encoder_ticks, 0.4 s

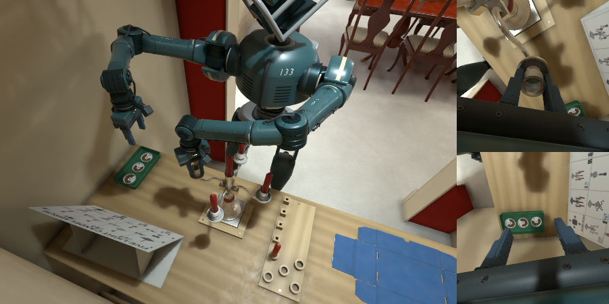R joints 115 65 -105 103 -78 95 -65, 437 -339 362, 0 0 -100, 98 20 -1, 66. L joints 94 -13 -102 71 -82 81 -47, 408 -139 235, 0 4 -100, 77 -63 -2, 30. Torso joints 445. Base. Camera 840 176 961, -59 -26 -77, -41 91 1
3360,2786,848,3214,1160,3134,1307,66,3120,1904,885,2855,1113,2974,1514,30,445,0,0,2048

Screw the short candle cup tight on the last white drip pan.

3360,2786,848,3214,1160,3134,1307,66,3110,1907,896,2857,1098,2982,1172,21,445,0,0,2048
